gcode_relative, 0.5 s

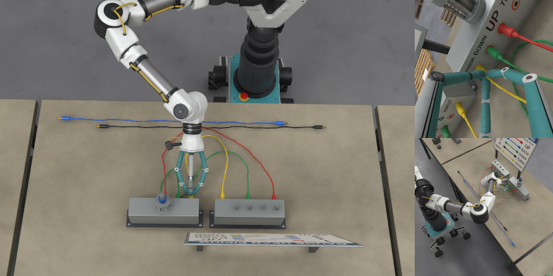R 720 -269 60, 76 0 -65, -65 1 -76, 4, tips 0 -3 197, 6 8 200, -7 9 199. Base. Camera 1305 -238 1703, -43 1 -90, -2 100 2

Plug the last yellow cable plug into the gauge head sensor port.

G91 G1 X-6.0 Y0.2 Z-2.4 A0.0 B0.0 C0.0 S0.7
M100 (index) 1.9 0.7 0.6
